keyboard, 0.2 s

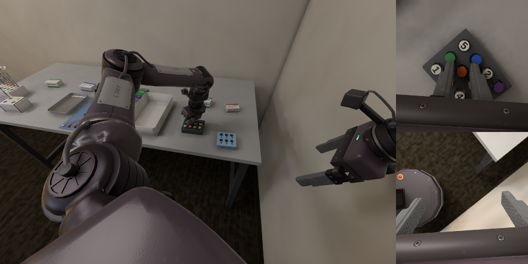R 268 313 200, -25 92 31, 71 -4 70, 110. L -39 563 618, -20 95 23, 81 3 58, 23. Camera 1412, 0 72 69, 100 0 0

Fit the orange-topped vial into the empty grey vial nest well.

L> r9 z5
